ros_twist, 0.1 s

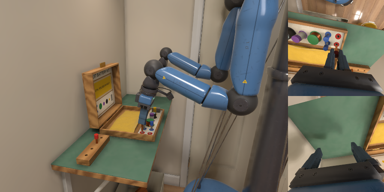R 498 -244 112, 34 3 -94, -9 100 0, 94. L 415 185 84, 19 2 -98, -9 100 0, 14. Base. Camera 174 861 430, 31 -90 -31, -94 -33 1

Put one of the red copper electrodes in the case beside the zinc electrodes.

right_twist: {linear: {x: 0.000, y: 0.000, z: 0.000}, angular: {x: 0.00, y: 0.00, z: 0.00}}
right_gripper: {position: 0.094}
left_twist: {linear: {x: 0.000, y: 0.000, z: 0.000}, angular: {x: 0.00, y: 0.00, z: 0.00}}
left_gripper: {position: 0.000}
cmd_vel: {linear: {x: 0.000, y: 0.000}, angular: {z: 0.00}}
